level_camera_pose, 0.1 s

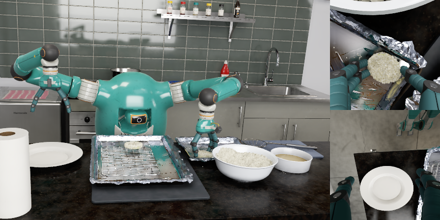R -458 397 1505, 0 100 -1, 99 0 17, 126, tips 0 -75 146, 12 74 147, -12 74 147. L 188 531 1439, 0 100 0, -81 0 -59, 63, tips 0 40 145, 12 -42 147, -12 -38 146. Camera 565, 1 24 97, 100 -5 0
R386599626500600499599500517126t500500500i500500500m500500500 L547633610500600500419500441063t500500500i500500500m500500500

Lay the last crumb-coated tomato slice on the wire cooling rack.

L546625609500600500419500441048t500497500i500504500m500502500
